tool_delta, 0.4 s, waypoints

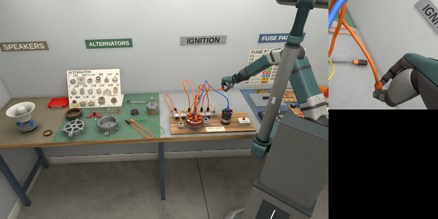R 417 821 1381, 2 98 22, -50 -18 85, 1, tips 15 36 124, 16 60 125, 7 44 63. Base. Camera 1895, -1 58 81, 100 2 0

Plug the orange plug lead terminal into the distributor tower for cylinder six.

R525413454499510511499t504531485i505470485m500500500 B500500500
